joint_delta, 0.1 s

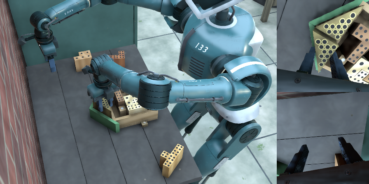R joints 95 37 -98 60 -84 87 14, 593 -306 118, 0 0 -100, 14 -99 0, 67. L joints 107 4 -115 88 -70 68 4, 434 -37 92, 0 0 -100, -95 -30 0, 32. Torso joints 368. Base. Camera 613 875 1147, -22 -65 -73, -95 32 0

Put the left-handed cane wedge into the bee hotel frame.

L488497491499489488504468 B500500500
